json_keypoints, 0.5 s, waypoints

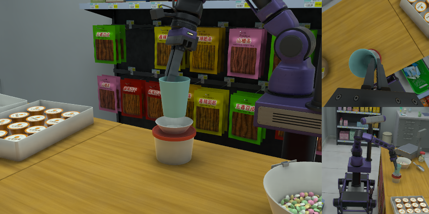R 240 434 182, 11 35 -93, 81 -57 -12, 5. Camera -136 1118 361, 48 -83 -29, -87 -50 0
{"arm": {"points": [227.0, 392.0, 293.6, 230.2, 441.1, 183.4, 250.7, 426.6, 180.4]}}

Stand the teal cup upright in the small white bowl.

{"arm": {"points": [225.8, 393.5, 276.2, 231.8, 441.5, 165.9, 248.1, 430.0, 163.7]}}
